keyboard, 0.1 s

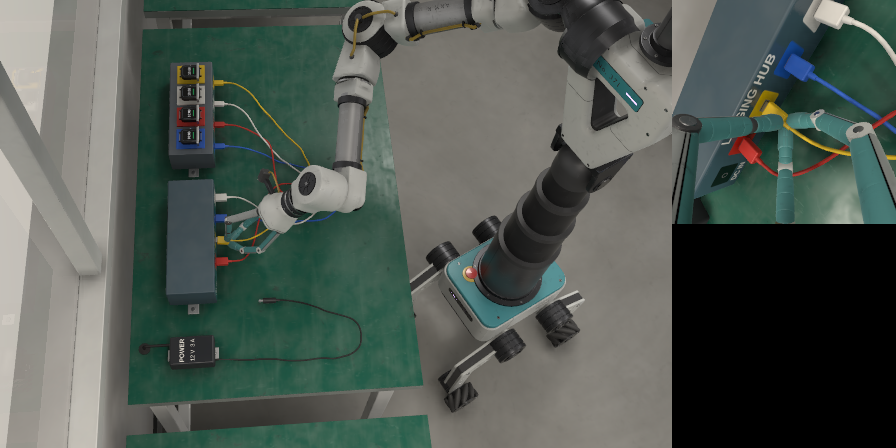R -141 1512 711, -64 76 -4, 76 64 6, 2, tips 0 -8 194, 5 6 201, -5 5 201. Base. Camera 1544, 5 89 45, 100 -6 0

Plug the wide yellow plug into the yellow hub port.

> d4 f1 z26
